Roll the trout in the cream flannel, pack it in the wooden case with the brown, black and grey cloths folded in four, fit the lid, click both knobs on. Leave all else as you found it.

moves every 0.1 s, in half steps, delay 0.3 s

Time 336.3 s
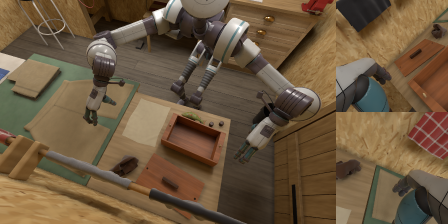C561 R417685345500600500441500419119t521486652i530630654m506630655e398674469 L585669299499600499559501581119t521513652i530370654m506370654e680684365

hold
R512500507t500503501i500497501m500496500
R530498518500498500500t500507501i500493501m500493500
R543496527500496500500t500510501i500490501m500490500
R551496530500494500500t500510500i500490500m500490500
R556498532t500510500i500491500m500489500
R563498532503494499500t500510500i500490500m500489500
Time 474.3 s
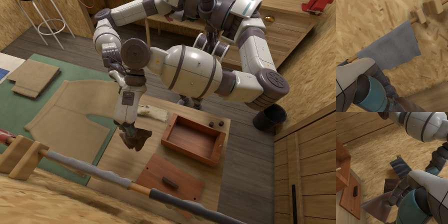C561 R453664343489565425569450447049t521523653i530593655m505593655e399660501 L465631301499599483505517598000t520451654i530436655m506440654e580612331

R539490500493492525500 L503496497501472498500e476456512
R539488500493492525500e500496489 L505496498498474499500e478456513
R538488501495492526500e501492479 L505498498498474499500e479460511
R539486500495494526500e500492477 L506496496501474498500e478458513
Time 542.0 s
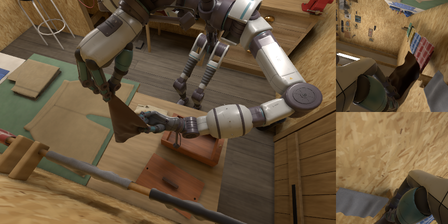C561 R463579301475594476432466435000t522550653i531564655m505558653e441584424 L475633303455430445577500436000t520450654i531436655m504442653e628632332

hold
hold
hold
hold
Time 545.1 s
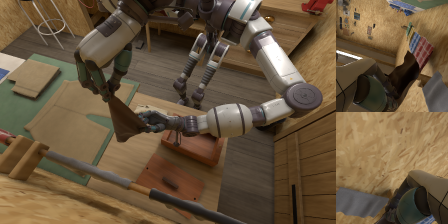C561 R462580302476594476434466433000t522550653i531564655m505558653e439586425 L475633303456434439578505438000t519449654i531437655m507438655e629633333

R490510505 L504500500518494503500
R487512506501496498500 L503500503521494501500
R485514505500494500500e482504513 L504502501521494501500
R485516505502494501500 L504500501521494501500
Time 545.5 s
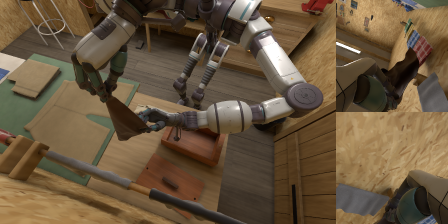C561 R460582303477594476436467431000t522550653i531564655m505558653e436588426 L476633303459442430580514442000t519449654i531437655m507438655e630634333

R487514506503496499500 L504498501523494502500
R489516507501496498500 L506500502525494503500
R490516505501494498500 L504500501525494503500e496492499
R488518504503494499500 L504498501525494503500
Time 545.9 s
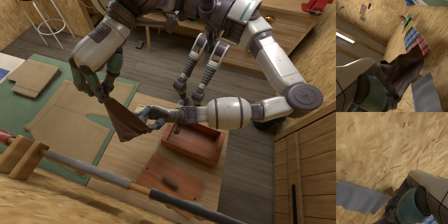C561 R457585304478595476438468428000t522550653i531564655m505558653e433590429 L477634302463453420582524448000t519449654i531437655m507438655e631634333

R487520506503494499500 L504498501527494502500
R487522506501494498500 L504500501527492502500
R487522506501494498500 L502498501527492502500
R487520506503494499500 L503498499529492502500
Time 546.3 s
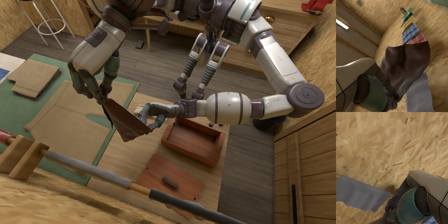C561 R454589305480595477441469425000t522550653i531564655m505558653e429593431 L478634302468471410584535459000t519449654i531437655m507437655e631633333

R487520506503494499500 L504498500529492502500
R488522504503492499500 L504500500529492502500e493484497
R487522506503492499500 L503498499529492502500
R485520507501492498500 L501498498529492502500
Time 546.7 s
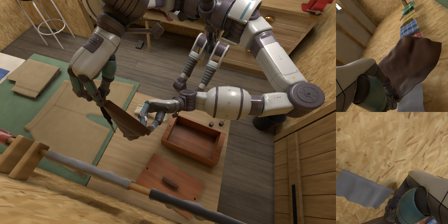C561 R451593306482596477444471422000t522550653i531564655m505558653e426597434 L479635302473488404585543471000t519449654i531437655m507437656e630632333

R485520507501494498500 L503500499531492503500
R485520507503494499500 L503498499531492503500
R485520505502492501500 L503498499532492501500e486476497
R485520507502492501500e483512517 L503500499533492502500e493484497
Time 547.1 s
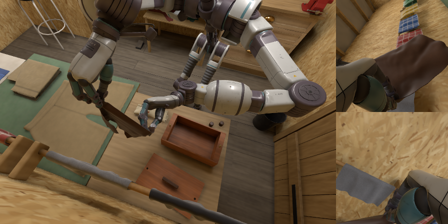C561 R448598308484596477449472419000t522550653i531564655m505558653e422601437 L480636301479509403586550486000t518449654i531437655m507437656e628629332

R482522508503494499500e485510518 L501500498533490502500e486482497
R483520506501494498500 L501500496533490502500
R480524507503492499500 L501500496533490502500
R482520508503492499500 L500500494535490505500
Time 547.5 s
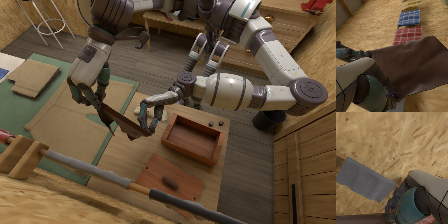C561 R446603309485596478453473416000t522550653i531563655m505558653e419604440 L480636302483532407585553503000t519449653i531437655m507436656e625624331

R482520508503494499500 L503502493535490505500
R480522507503494499500 L503502493533490502500e490484498
R480520507500492500500 L504504491533488502500e490480498
R479520509502492501500 L504504491535488503500
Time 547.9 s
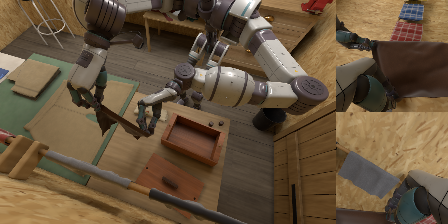C561 R443609310488597478458475413000t522550653i531563655m505558653e416608443 L480637302488553416583552521000t518449653i531437655m507436656e623621331

R478522509503494499500 L504504491535488503500
R478520509503494499500 L502506488535488503500
R476520508502494501500 L502506488535488503500
R476520508502494501500 L503506486533488502500
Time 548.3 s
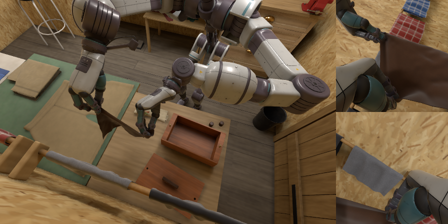C561 R441614311490597479463477410000t522550653i531563655m505558653e413613446 L480637302492572431581546538000t518448653i531437655m507435656e620618331

R477520510502494501500e489508517 L505508487533488502500
R477518510502494501500e488506521 L505508487533488502500
R475516510502494501500 L505506487533486502500
R475522510503494499500 L505514487533486502500
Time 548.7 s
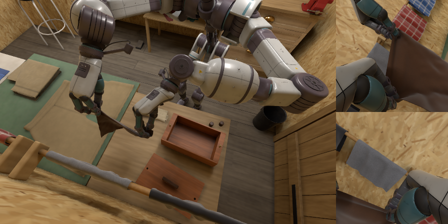C561 R438621312492598480468478408000t522550653i531564655m505558653e411616448 L478638302494588453577534554000t518448653i531437655m507434657e617616330

R473516509502494501500 L504508484532486501500
R475518510504494501500 L504512484532488499500
R475516510502494501500 L504510484530488501500
R475516510502494501500 L505510487528490500500
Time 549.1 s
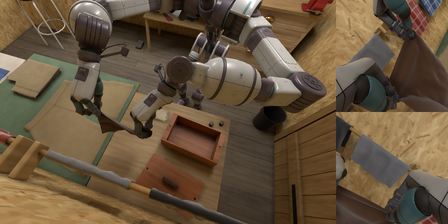C561 R436625314494598480473479406000t522550653i531564655m505558653e409620451 L477638303494596473573523564000t518448653i531437655m508434657e613616330

R474516512502494501500 L504510489518502498500
R475516510502494501500 L504510489507516498500
R475518510504494501500 L504512489501522498500e513504500
R476518508504494501500e492506516 L504510491501524498500
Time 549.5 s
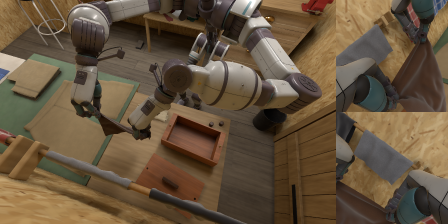C561 R433630315495598481478481404000t522551653i531564655m505558653e408623454 L476639303494600493571509570000t518448653i531437655m508434657e611617329

R478516509502494501500 L504508491501524498500
R478512509502496501500 L501506492501522498500
R479518509504496501500 L502512494501522498500
R483514506502494501500 L500508494501522498500
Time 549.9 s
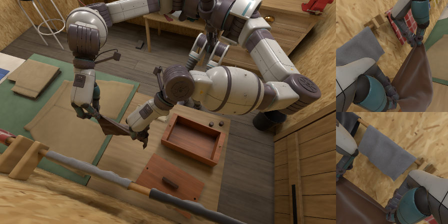C561 R431634316497598482483482403000t522551653i531564655m505558653e407625456 L474640303493600496583508555000t518448653i531437655m508434657e612618329

R483514504502494501500 L500508494499520497500
R483514506502494501500 L498506493499520497500
R485512507503496499500 L498506495501520498500
R485512507503496499500 L498506495501520498500
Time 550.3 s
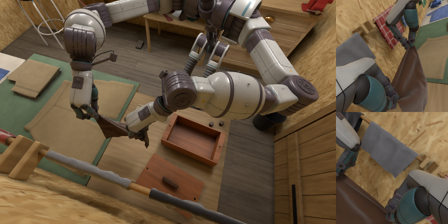C561 R428638317498599483487483402000t521551653i531564655m505558653e406627457 L473642303493600498593507537000t518448653i531438655m507433657e611620329

R485510505502496501500 L498506495501520498500
R488510504502494501500 L498506495499518497500t508464483
R490510505 L498506495499516497500
R490510505502496501500 L498504495500516500500
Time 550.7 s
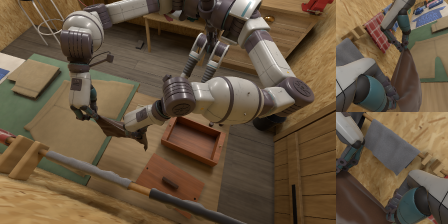C561 R426641318499599484490484402000t521551653i531563655m505558653e405629458 L472642304494600499597506523000t518448653i531438655m507433657e608622329

R490508505502496501500 L499504497500516500500
R490506503502496501500 L499504497499514497500
L500504496499508497500
hold
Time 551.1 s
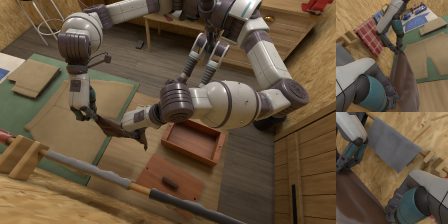C561 R425643319500599485494485401000t521551653i531563655m505558653e405630459 L470643304494600500599506509000t518448653i531438655m507434657e605624329

hold
R497500501
hold
hold
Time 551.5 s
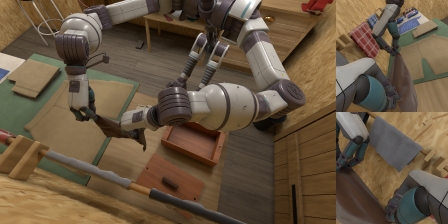C561 R424643319500599486495486401000t521551653i531563655m505558653e405630459 L470643304495600501600505503000t518448653i531438655m507434657e604624329

hold
hold
hold
hold
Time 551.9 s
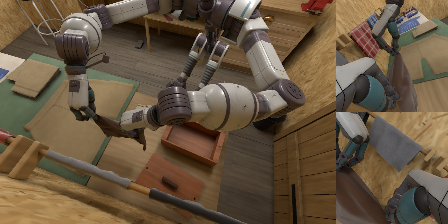C561 R424643319500599486495486401000t521551653i531563655m505558653e405630459 L470643304495600501600505503000t518448653i531438655m507434657e604624329

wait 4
R503500499 L500502496
R508500497 L494502498
R507500498 Le500494500
hold
hold
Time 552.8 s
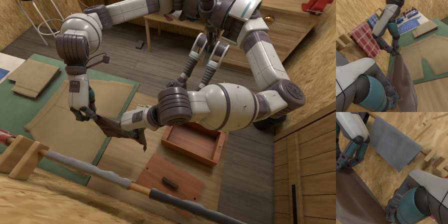C561 R425643319500599486495486401000t521551653i531563655m505558653e405630459 L470643304495600501600505504000t517448653i531438655m507434657e603624329

hold
hold
hold
hold
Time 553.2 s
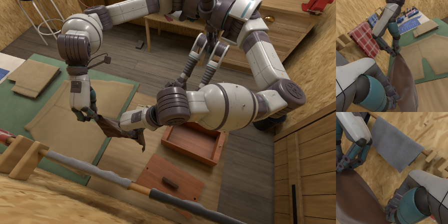C561 R426643319500599486495486401000t521551653i531563655m505558653e405631459 L469643304495600500600505504000t517448653i531438655m507434657e603623329

hold
hold
hold
hold
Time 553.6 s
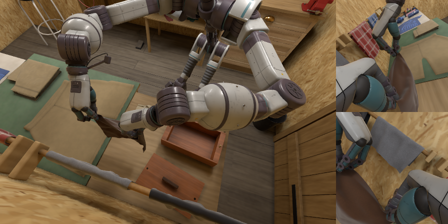C561 R426643319500599486495486401000t521551653i531563655m505558653e405631459 L469643304495600500600505504000t517448653i531438655m507434657e603623329

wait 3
R495506492e502494494 L495506492
R490512481 L490512481
R487518478 L487518478
R485522477 L488520476
R485522477 L487522478
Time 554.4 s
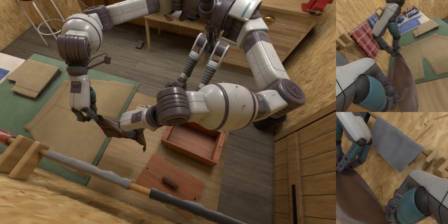C561 R425644317500599486495486401000t521551653i531563655m505558653e406630457 L468644302495600500600505504000t517448653i531438655m507434657e602624329

R487522478 L487522478
R489524479 L489524479
R487528478 L489526479
R489532479 L489530479
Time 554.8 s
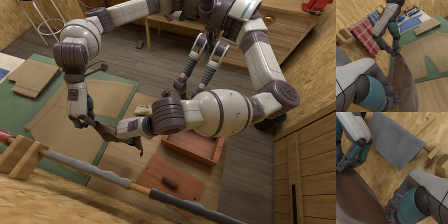C561 R422649312500599486495486401000t521551653i531563655m505558653e408632454 L466649298495600500600505504000t517448653i531438655m507434657e598626328

R490534481 L493534480
R493536485 L496536483e496510500
R496540488 L496544488e496514500
R495544490 L495542490e497518501
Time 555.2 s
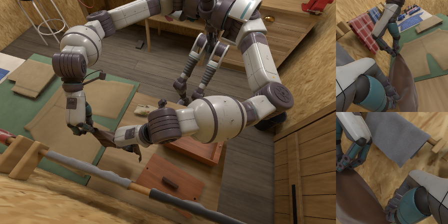C561 R419656307500599486495486401000t521551653i531563655m505558653e410635451 L463655292495600500600505504000t517448653i531438655m507434657e595629329

R495548490 L497548492e502518501
R497548492e503518499 L498548493
R500546496e501516503 L500548496
R500542504e496518509 L502542505
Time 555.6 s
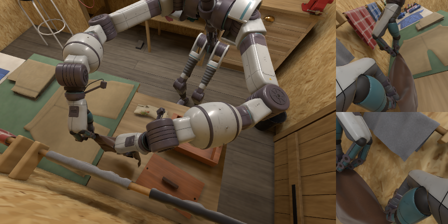C561 R418666304500599486495486401000t521551653i531563655m505558653e411640450 L462665290495600500600505504000t517448653i531438655m507434657e594632329

R504546517 L507544515
R507540526 L510538525
R509536533 L511536532
R511536534 L513536535
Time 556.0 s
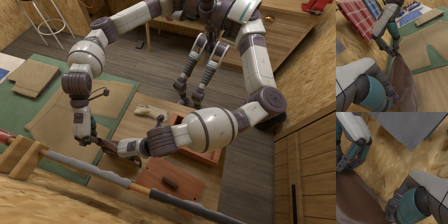C561 R419676305500599486495486401000t521551653i531563655m505558653e410644452 L462675291495600500600505504000t517448653i531438655m507434657e596637329

R511534532 L511534534
R510532531 L512532530
R510532531 L510532530
R510530531 L510528531
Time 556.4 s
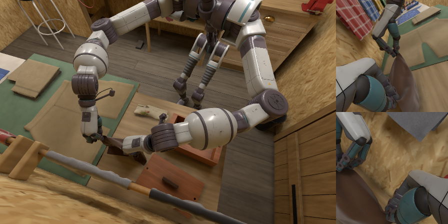C561 R421683311499599485495485401000t521551653i531563655m505558653e408649459 L464682297495600500600505504000t517448653i531438655m507434657e601641329

R510530531e491510531 L511528532
R510524531 L512524530
R510522530 L510522530
R508524529 L510522530e516504502
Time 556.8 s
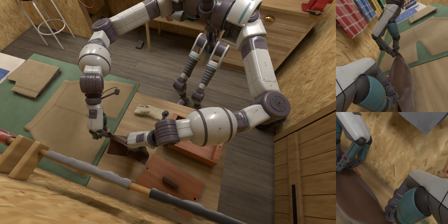C561 R423690319499599486495486401000t521551653i531563655m505558653e405653466 L467690305495600500600505504000t517448653i531438655m507434657e606644330

R509520527 L509520527e515502501
R509516527 L508516524e516502502
R507516526 L510516525
R507514522 L509512522
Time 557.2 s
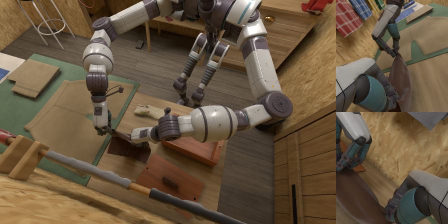C561 R425695325500599485495485401000t521551653i531563655m505558653e404655472 L469694311495600500600505504000t517448653i531438655m507434657e609645331

R506512519 L507512522
R502506511
L501502503
hold
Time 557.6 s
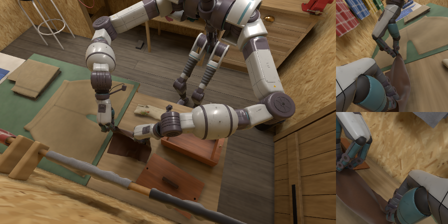C561 R427698331500599485495485401000t521551653i531563655m505558653e403657477 L471697316495600500600505504000t517448653i531438655m507434657e612646331

R500502500
hold
hold
hold
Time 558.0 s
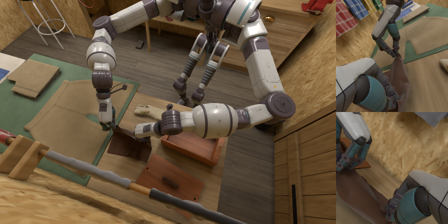C561 R427698331500599486495486401000t521551653i531563655m505558653e403657477 L471698317495600500600505504000t517448653i531438655m507434657e612646331

R501500492 L500502494
R500502483 L501502485
R500504478 L501504479
R498504478 L500506477
R498504476 L498506476
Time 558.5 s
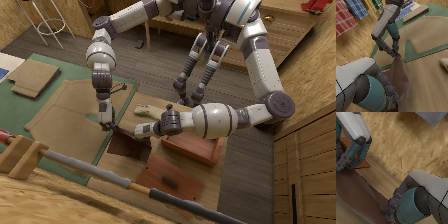C561 R427699329500599486495486401000t521551653i531563655m505558653e403657475 L471698315495600500600505504000t517448653i531438655m507434657e612647331

R499506474 L498506478
R497508473 L497510475
R496510471e509494471 L497512473
R494512470e510498474 L496514471
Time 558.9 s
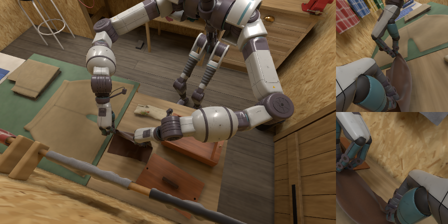C561 R427700323500599486495486401000t521551653i531563655m505558653e405658470 L470699310495600500600505504000t517448653i531438655m507434657e611647331

R492514469e512502473 L496516471
R494520470 L495518473
R494518472 L495518473
R495520474502500501500 L496520477500502500500
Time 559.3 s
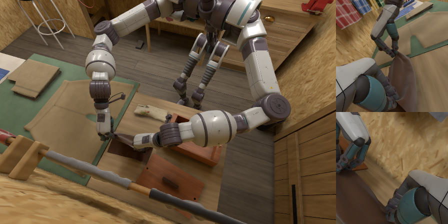C561 R426703317500599486495486401000t521551653i531563655m505558653e408658464 L470703303495600500600505504000t517448653i531438655m507434657e608649331

R494520476504500501500 L497522480501504498500
R496522477504500501500 L497522480499504497500
R495524479504500500500 L496522481499504497500
R494522481504500500500 L495522485500506496500
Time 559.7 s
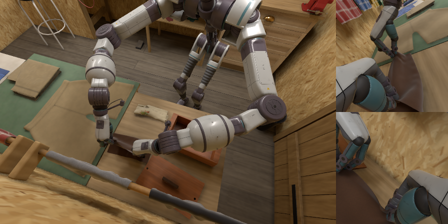C561 R425707311500599488495488401000t521551653i531563655m505558653e411659458 L469707298496600501600504502000t517448653i531438655m507434657e605651332

R496522481504500501500 L495522485500506496500e479498499
R497522484504500501500 L497520486499504497500e484498498
R498520489504500500500 L497518490499504497500e487506501
R495516490504500500500 L498518493
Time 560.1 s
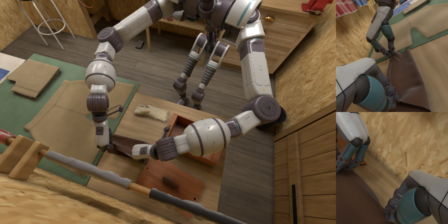C561 R424712307500600491495491401000t521551653i531563655m505558653e414660453 L468711295498600501600502498000t517448653i531438655m507434657e600652332

R499516491504500501500 L498516493501502498500
R500510496 L500510496501502498500
R498504499
hold
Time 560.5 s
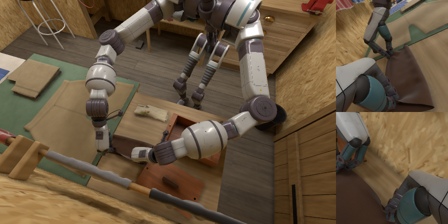C561 R424716305500600495495495400000t521551653i531563655m505558653e417661449 L467715293500600501600500496000t517448653i531438655m507434657e597654332

hold
hold
hold
Rt503525489i498483492m501499497 Lt507476489i498515493m500510493
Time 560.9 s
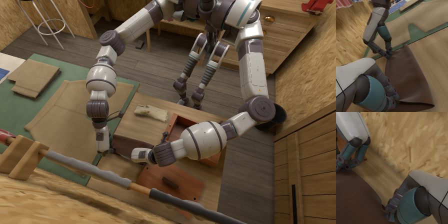C561 R423717305500600495495495400000t521551653i531563655m505558653e417661448 L467716293500600501600500495000t517448653i531438655m507434657e597654332

Rt501501497i499503499m500514501 Lt505500497i499494499m499493498
Rt500482500i499518500m500524502 Lt504520500i500481501m499489496
Rt500477501i499521499m501519501 Lt506523501i501477500m500482498
Rt501479501i500519499m501515500 Lt504522502i500480500m500485500
Rt500492500i500508499m500507500 Lt501508501i500492500m500492501
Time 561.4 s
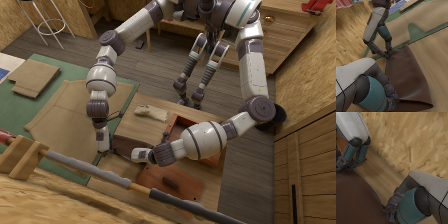C561 R423717305500600495495495400012t521543652i530574655m505577654e417661448 L467716293500600501600500495011t520457652i530426655m506426654e597654332

Rt500499500i500501500
Lt499499500i500501500
L500502500
Li500501500
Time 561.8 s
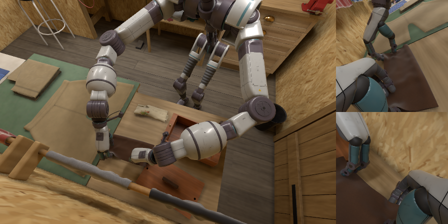C561 R423717305500600495495495400036t521530653i530586654m506586654e417661448 L467715293500600501600500495037t522471654i530413655m506414654e597654332

Lt499498500
hold
R500498500 L500500500t499500500i500499500m500499500
R498484499 L498488499t499504499i500495500m500495500
R496468499 L499472497t499508499i500493500m500493500
R495456502e491474501 L500462500500502500500t500506500m500494500
R491454507500498500500 L501464503500504500500
R484452515498494499500 L493468508500508500500
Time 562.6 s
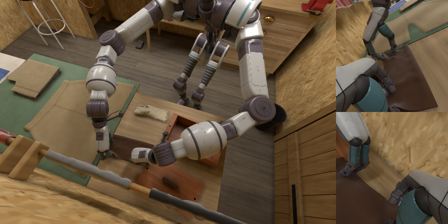C561 R423714305500600495495495400036t521530653i530586654m505586654e416659448 L467714293500600501600500495041t521472653i530411655m506411654e597653332

R476456525498490499500 L485472516500512500500
R466458539498488499500 L476474525500516500500
R465462549496488499500m500499500 L469478531500518500500
R468464552496488499500 L469488531500516500500e468490499
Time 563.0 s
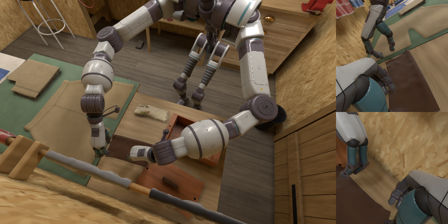C561 R420704307500600494498494400036t521530653i530586654m505586654e413655452 L466706294500600500600500491050t521477653i530407655m506407654e596650331

R472470551496486499500e472490551 L470494527500514500500e470494501
R477474549494484498500e476492551 L474498522500514500500e470502501
R480478546494484498500 L476500519500512500500e471504504
R486484544496484499500 L477500517502508501500e475502503
